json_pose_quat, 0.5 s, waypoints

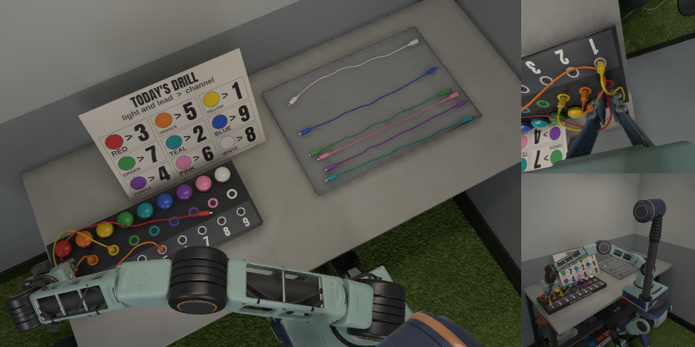R 448 577 86, 44 0 -90, 4 100 2, 11. Base. Camera 88 214 1178, 31 -15 -94, -45 -89 -1
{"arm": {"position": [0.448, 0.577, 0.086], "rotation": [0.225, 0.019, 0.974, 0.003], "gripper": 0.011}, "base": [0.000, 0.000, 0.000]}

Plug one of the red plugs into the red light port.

{"arm": {"position": [0.439, 0.582, 0.086], "rotation": [0.220, 0.018, 0.975, 0.000], "gripper": 0.000}}
